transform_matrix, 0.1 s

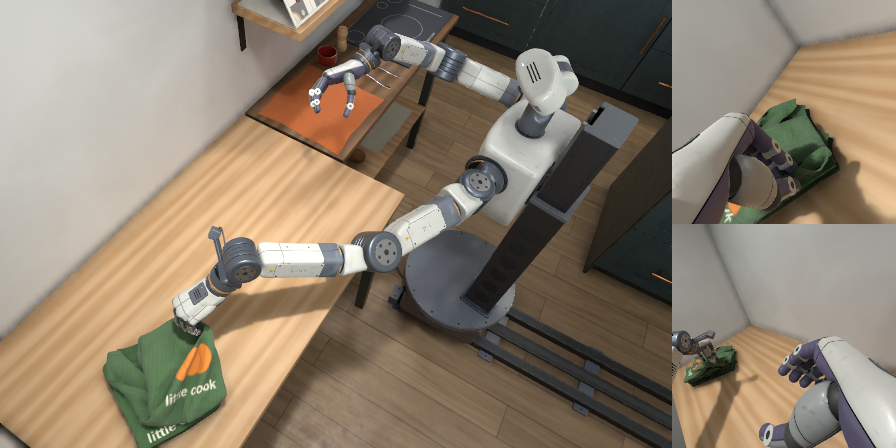R 444 371 1112, -44 69 -57, 79 60 12, 57, tips 15 10 125, 21 82 125, 4 83 125, -12 83 122, -28 85 109. L 360 932 915, 5 13 -99, -35 -93 -13, 3, tips 15 -34 125, 21 -52 126, 3 -51 126, -12 -47 122, -28 -49 109. Base. Camera -101 1078 1917, 32 -46 -83, -76 -65 7
right matrix: -0.424 0.793 -0.438 0.444 0.401 0.597 0.694 0.371 0.812 0.119 -0.571 1.112; gripper: 0.057; thumb: 0.015 0.010 0.125; index: 0.021 0.082 0.125; middle: 0.004 0.083 0.125; ring: -0.012 0.083 0.122; little: -0.028 0.085 0.109
left matrix: 0.936 -0.348 0.047 0.360 -0.351 -0.928 0.126 0.932 0.000 -0.134 -0.991 0.915; gripper: 0.003; thumb: 0.015 -0.034 0.125; index: 0.021 -0.052 0.126; middle: 0.003 -0.051 0.126; ring: -0.012 -0.047 0.122; little: -0.028 -0.049 0.109
base: 0.000 0.000 0.000

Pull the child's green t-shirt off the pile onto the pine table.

right matrix: -0.423 0.793 -0.438 0.445 0.401 0.597 0.695 0.371 0.813 0.119 -0.571 1.112; gripper: 0.058; index: 0.022 0.082 0.125; little: -0.028 0.086 0.109
left matrix: 0.937 -0.347 0.047 0.361 -0.350 -0.930 0.110 0.928 0.006 -0.120 -0.993 0.904; gripper: 0.000; thumb: 0.019 -0.069 0.110; index: 0.019 -0.032 0.117; middle: 0.004 -0.043 0.121; ring: -0.011 -0.043 0.120
